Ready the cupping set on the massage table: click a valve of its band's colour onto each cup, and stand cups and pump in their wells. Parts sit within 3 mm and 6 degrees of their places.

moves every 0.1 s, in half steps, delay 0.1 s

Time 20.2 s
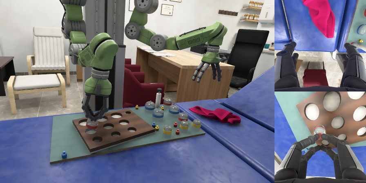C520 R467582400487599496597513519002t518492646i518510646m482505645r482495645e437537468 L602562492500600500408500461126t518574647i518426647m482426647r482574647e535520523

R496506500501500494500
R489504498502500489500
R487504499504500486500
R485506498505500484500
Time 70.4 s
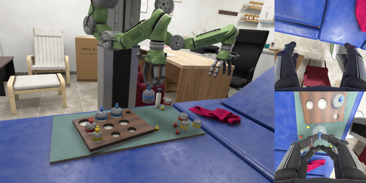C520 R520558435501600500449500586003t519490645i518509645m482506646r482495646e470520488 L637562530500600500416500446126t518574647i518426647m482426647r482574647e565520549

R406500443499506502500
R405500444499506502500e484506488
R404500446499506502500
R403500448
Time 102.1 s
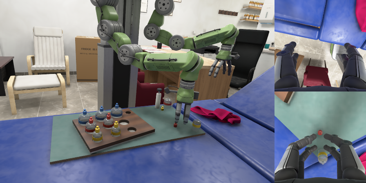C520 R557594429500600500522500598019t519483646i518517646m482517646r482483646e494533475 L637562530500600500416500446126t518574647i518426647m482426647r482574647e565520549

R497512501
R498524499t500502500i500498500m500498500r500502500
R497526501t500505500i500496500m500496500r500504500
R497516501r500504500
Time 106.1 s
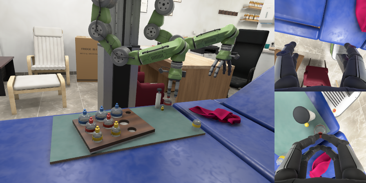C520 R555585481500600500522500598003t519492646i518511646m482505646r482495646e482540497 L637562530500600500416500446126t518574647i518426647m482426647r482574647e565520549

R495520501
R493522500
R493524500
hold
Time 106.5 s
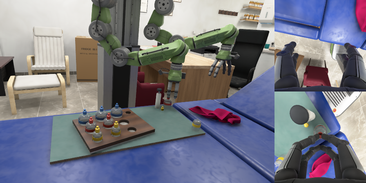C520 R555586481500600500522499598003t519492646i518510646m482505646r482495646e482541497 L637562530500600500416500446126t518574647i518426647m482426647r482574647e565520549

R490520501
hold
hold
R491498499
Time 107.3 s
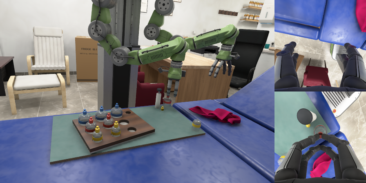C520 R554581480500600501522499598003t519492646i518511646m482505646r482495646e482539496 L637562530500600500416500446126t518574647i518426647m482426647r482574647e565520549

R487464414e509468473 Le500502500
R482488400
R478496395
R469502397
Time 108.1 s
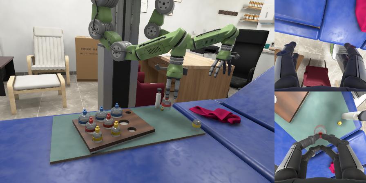C520 R545573444500600501522499598003t519492646i518511646m482505646r482495646e483532484 L637562530500600500416500446126t518574647i518426647m482426647r482574647e565520549

R418500438493500503500
R410500452492500505500
R404500462493500507500
R400502472493500507500
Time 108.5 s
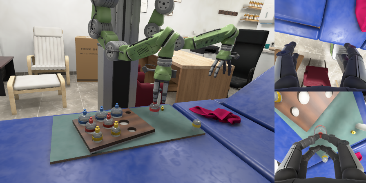C520 R531573431499600499522502597003t519492646i518511646m482505646r482495646e476532483 L637562530500600500416500446126t518574647i518426647m482426647r482574647e565520549

R400508479494500506500
R406516485494500506500
R417522489493500507500
R440526494493500507500
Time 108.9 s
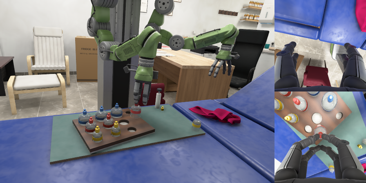C520 R509574425495600494522507597003t519492646i518511646m482505646r482495646e467533488 L637562530500600500416500446126t518574647i518426647m482426647r482574647e565520549

R463528499494500506500
R486518501i500480491
R495508501
R499500502499502502500
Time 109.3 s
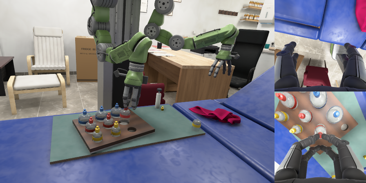C520 R500579424492599490521511597003t519492646i518511646m482505646r482495646e463536492 L637562530500600500416500446126t518574647i518426647m482426647r482574647e565520549

hold
hold
hold
hold
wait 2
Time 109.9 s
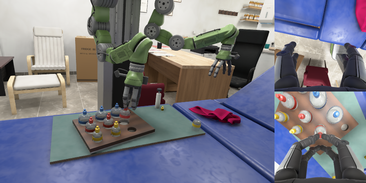C520 R500580424491599490522512597003t519492646i518511646m482505646r482495646e463536492 L637562530500600500416500446126t518574647i518426647m482426647r482574647e565520549

hold
R499502502
R497506501
R496510502
R498510503
R500508507
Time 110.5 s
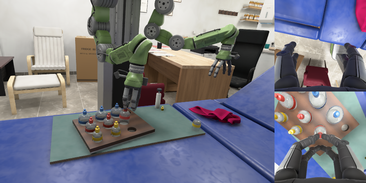C520 R500581424491599490522512597003t519492646i518511646m482505646r482495646e463537492 L637562530500600500416500446126t518574647i518426647m482426647r482574647e565520549

R500506504501500498500
R497506501504500498500
R496506495507500497500
R495508492509500496500
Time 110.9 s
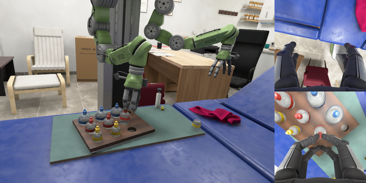C520 R500583425492599492522510597003t519492646i518511646m482505646r482495646e463537493 L637562530500600500416500446126t518574647i518426647m482426647r482574647e565520549

R494508491510500495500
R493506493511500493500
R493504493509500494500
R494506494508500495500
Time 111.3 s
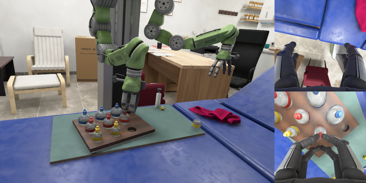C520 R499584423495600498522503597003t519492646i518511646m482505646r482495646e464537489 L637562530500600500416500446126t518574647i518426647m482426647r482574647e565520549

hold
hold
R499500502t500510495i500483492m500485492r500516492
Rt500504498i500492497m500493497r500507497
R499498502t500499500i500501500m500501500r500499500
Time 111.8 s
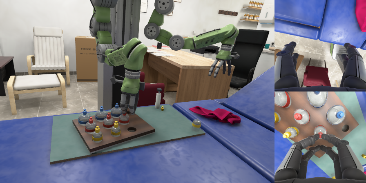C520 R499585423497600502523499597004t519491646i518511646m482506646r482494646e464537488 L637562530500600500416500446126t518574647i518426647m482426647r482574647e565520549

Rt500499500r500499500
Rt500499500i500502500m500502500r500499500
Rt500498500i500502500m500502500r500498500
R498496499t500496500i500504500m500505500r500495500
R500492500t500492500i500506500m500508500r500491500
R502476504498500499500t500494500i500504500m500508500r500492500
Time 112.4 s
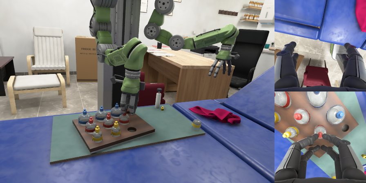C520 R499585423497600502522499597010t519488647i518514646m482509646r482491646e464537488 L637562530500600500416500446126t518574647i518426647m482426647r482574647e565520549

R505460510499500497500t500497500i500501500r500494500
R520442524498500496500
R537436539
R554444557499500497500
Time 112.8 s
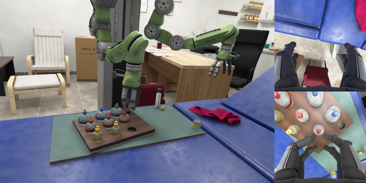C520 R501577425498600501522500597019t519482647i518517646m482517646r482483646e464534489 L637562530500600500416500446126t518574647i518426647m482426647r482574647e565520549

R568458570499500497500
R576476579
R581490582
R581498582i500501500
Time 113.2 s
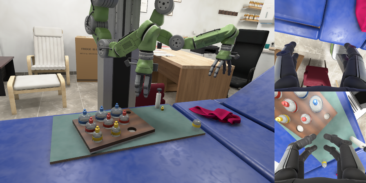C520 R514568438499600499522501597019t519482647i518517646m482517646r482483646e466531492 L637562530500600500416500446126t518574647i518426647m482426647r482574647e565520549

R580498580
R580500580
R579500581
R581500582
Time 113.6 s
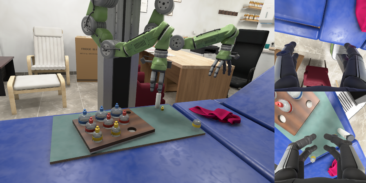C520 R531568454499600499522501597020t519482647i518518646m482517646r482483646e470532493 L637562530500600500416500446126t518574647i518426647m482426647r482574647e565520549

R577506578
R554544554
R527584528
R506602509
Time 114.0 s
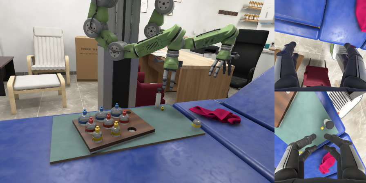C520 R546571469499600499522501597020t519482647i518518646m482517646r482483646e478534494 L637562530500600500416500446126t518574647i518426647m482426647r482574647e565520549

R499596502
R497576498
R498554499
R498528499
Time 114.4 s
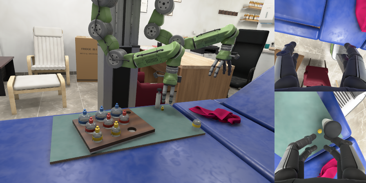C520 R547590471499600500522500597020t519482647i518518646m482517646r482483646e477544495 L637562530500600500416500446126t518574647i518426647m482426647r482574647e565520549

hold
hold
hold
hold
R497512501
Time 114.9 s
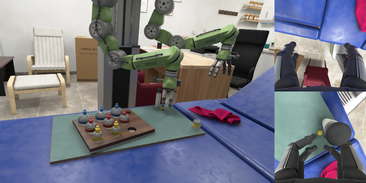C520 R547594471500600500522500597020t519482647i518518646m482517646r482483646e476545495 L637562530500600500416500446126t518574647i518426647m482426647r482574647e565520549

R498524499t500503500i500498500m500499500r500502500
R498526499t500505500i500496500m500496500r500504500
R497516501t500505500i500496500
R497508501t500505500i500496500r500504500
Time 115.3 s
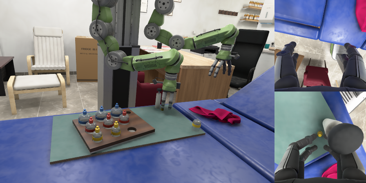C520 R547598470499600500522500597016t519485647i518516646m482516646r482484646e476545495 L637562530500600500416500446126t518574647i518426647m482426647r482574647e565520549

Rt500505500i500496500m500496500r500504500
Rt500505500i500496500r500504500
Rt500499500i500500501m500496500r500504500
Rm500496501r500504501
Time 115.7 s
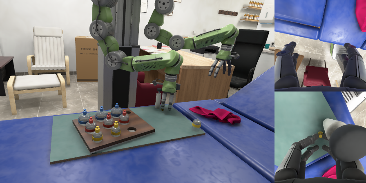C520 R547599470500600500522500597007t519490647i518513647m482512646r482489646e475546495 L637562530500600500416500446126t518574647i518426647m482426647r482574647e565520549

R497500501i500500499r500504500
Rm500496500r500505500
Rt500503499i500495498m500497498r500503498
Rt500507498i500490497m500492496r500508496
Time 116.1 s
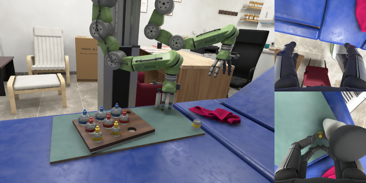C520 R547599470500600500522500597009t519488647i518513646m482508647r482493647e475546495 L637562530500600500416500446126t518574647i518426647m482426647r482574647e565520549

R498496499
R499480497t500506498i500491497m500492497r500508497
R505462491t500507497i500489496m500490496r500509496
R517444475t500508496i500488495m500489495r500511495
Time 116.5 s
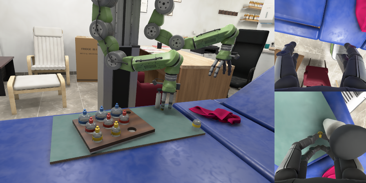C520 R547597470500600500522500597005t519490647i518511646m482507646r482495646e476545495 L637562530500600500416500446126t518574647i518426647m482426647r482574647e565520549

R531434458t500509496i500487495m500488495r500512495
R545434438t500510496i500486494m500487494r500513494
R554444423t500511495i500484493m500485493r500514493
R560458413i500483492m500484492r500516492
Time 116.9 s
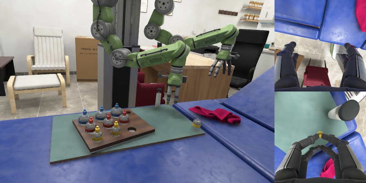C520 R553585462500600500522500597004t519491646i518510646m482506646r482495646e484541491 L637562530500600500416500446126t518574647i518426647m482426647r482574647e565520549

R561470411t500512494i500482491m500483491r500517491
R564480410t500513494i500481491m500482491r500518491
R564490410
R559498414
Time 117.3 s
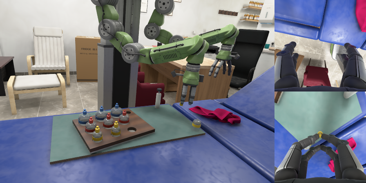C520 R567579444499600500522500597003t519491646i518510646m482506646r482495646e500531479 L637562530500600500416500446126t518574647i518426647m482426647r482574647e565520549

R553506425
R539516444
R524522465
R509516485
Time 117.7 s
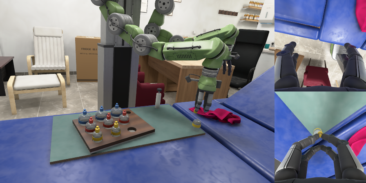C520 R578580428499600500522500597003t519491646i518510646m482506646r482495646e512519468 L637562530500600500416500446126t518574647i518426647m482426647r482574647e565520549

hold
Rt500511495i500483492m500484492r500515492
Rt500507497i500489496m500490496r500509496
R499500502t500505498i500491497m500492497r500507497
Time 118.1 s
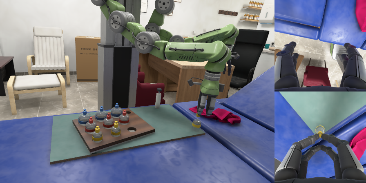C520 R579582426499600500523500597003t519491646i518510646m482506646r482495646e514517467 L637562530500600500416500446126t518574647i518426647m482426647r482574647e565520549

R500504500501500498500
R500508500504500498500
R498512499r500508496
R497512501
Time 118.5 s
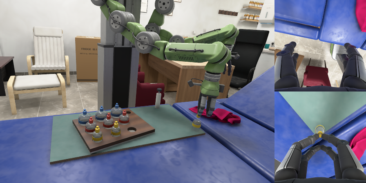C520 R580583426500600501523499597004t519490647i518510647m482507646r482495646e514517466 L637562530500600500416500446126t518574647i518426647m482426647r482574647e565520549

R496514502
R495516501
R493520503t500507497i500490496m500491496r500509496
R492526505t500508497i500488495m500489495r500511495
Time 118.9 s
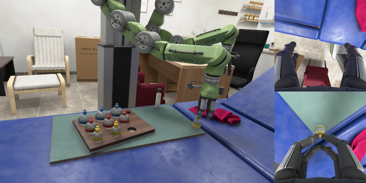C520 R580586426501600501522499597004t519491646i518510646m482507646r482495646e514517466 L637562530500600500416500446126t518574647i518426647m482426647r482574647e565520549

R491532504t500509496i500486494m500487494r500513494
R488534504t500510495i500484493m500485492r500515492
R488534504t500511495i500482492m500483491r500517491
Rt500513494i500481492m500481490r500518490
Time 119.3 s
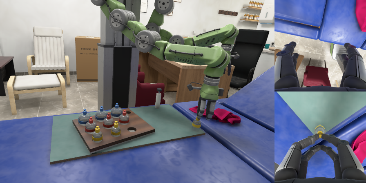C520 R580587426501600501522499597003t519491646i518510645m482506646r482495646e515516466 L637562530500600500416500446126t518574647i518426647m482426647r482574647e565520549

hold
hold
R490504505
R488478504
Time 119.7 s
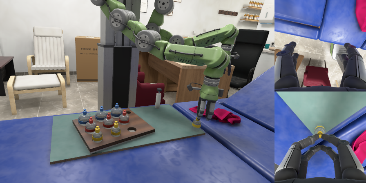C520 R580588426501600501523499597003t519491645i518510645m482506646r482495646e515516465 L637562530500600500416500446126t518574647i518426647m482426647r482574647e565520549

R481446500498500499500
R468422495i500480491
R435442488497500501500
R404476481
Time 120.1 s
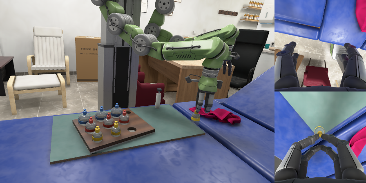C520 R575577425501600501522499597003t519491646i518510646m482506646r482495646e511520467 L637562530500600500416500446126t518574647i518426647m482426647r482574647e565520549

R388498476
R387500471
R390500473500500504500
R392502474498500508500
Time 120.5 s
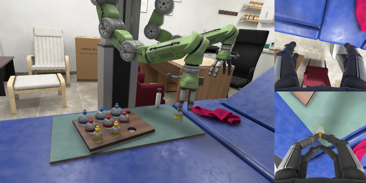C520 R553576420501600500523500597003t519491646i518510646m482506646r482495646e497528469 L637562530500600500416500446126t518574647i518426647m482426647r482574647e565520549

R393502476498500511500
R391500475498500511500
R392500474499500509500
R392502474499500509500
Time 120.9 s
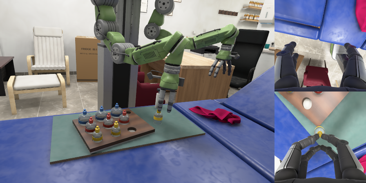C520 R535576416496600498522503597003t519491646i518510646m482506646r482495646e486532471 L637562530500600500416500446126t518574647i518426647m482426647r482574647e565520549

R400506476498500511500
R414508480498500511500
R438518486498500511500
R463524491498500508500t499511496i500483492m500485492r500515492
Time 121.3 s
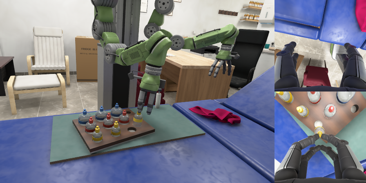C520 R513577410489599497522505597003t519491646i518510646m482506646r482495646e477534473 L637562530500600500416500446126t518574647i518426647m482426647r482574647e565520549

R483520497499500506500t499506498i500489495m500490496r500509496
Rt500505498i500491496m500492497r500508497
R499500502
hold
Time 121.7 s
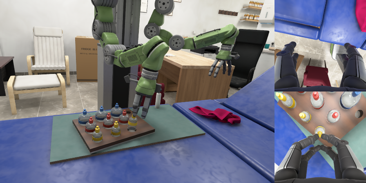C520 R510581409486599497522506597004t519490647i518510646m482506646r482495646e476535474 L637562530500600500416500446126t518574647i518426647m482426647r482574647e565520549

Rt500507497
hold
R499504502
R499510502
R499510502500502500500
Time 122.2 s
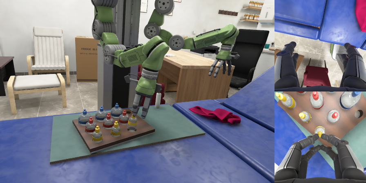C520 R510581410486599497522507597004t519490647i518510646m482507646r482495646e476535474 L637562530500600500416500446126t518574647i518426647m482426647r482574647e565520549

R501508503
R503506502
R502504501499500497500
R497504501500500496500
